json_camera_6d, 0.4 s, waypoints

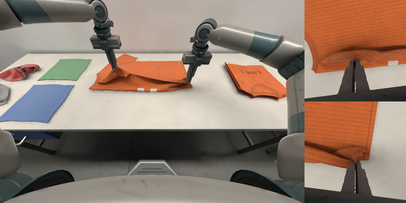R 221 -132 621, 0 61 79, 100 1 -1, 4. L -223 -202 605, 0 62 79, 100 1 -1, 4. Base. Head 0 52. Camera 1288, 0 -61 -79
{"right": {"position": [0.221, -0.132, 0.621], "rotation": [0.013, -0.790, 0.613, 1.000, 0.009, -0.009], "gripper": 0.004}, "left": {"position": [-0.223, -0.202, 0.605], "rotation": [0.015, -0.787, 0.616, 1.000, 0.011, -0.009], "gripper": 0.004}, "base": [0.000, 0.000, 0.000], "head": [0.000, 0.907]}

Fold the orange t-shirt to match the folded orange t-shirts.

{"right": {"position": [0.220, -0.141, 0.656], "rotation": [0.013, -0.792, 0.610, 1.000, 0.009, -0.011], "gripper": 0.001}, "left": {"position": [-0.220, -0.217, 0.676], "rotation": [0.015, -0.793, 0.609, 1.000, 0.012, -0.009], "gripper": 0.004}, "base": [0.000, 0.000, 0.001], "head": [-0.001, 0.907]}
